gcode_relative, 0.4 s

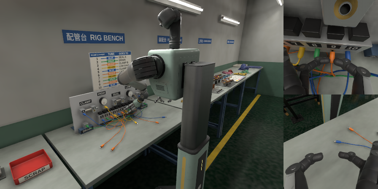R 352 -362 123, -53 43 -73, 52 85 12, 36, tips 0 -28 129, 23 103 129, 0 26 130, -23 102 129. L 589 -141 56, 66 2 -75, 1 -100 -1, 7, tips 0 16 130, 23 -105 126, 0 -9 132, -23 -102 130. Base. Camera -458 796 637, 67 -68 -29, -72 -70 -2

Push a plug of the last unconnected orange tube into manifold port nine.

T1 G91 G1 X0.0 Y0.0 Z0.0 A0.0 B0.0 C0.0 S35.5
T2 G91 G1 X1.0 Y0.2 Z-0.1 A0.0 B0.0 C0.0 S0.0
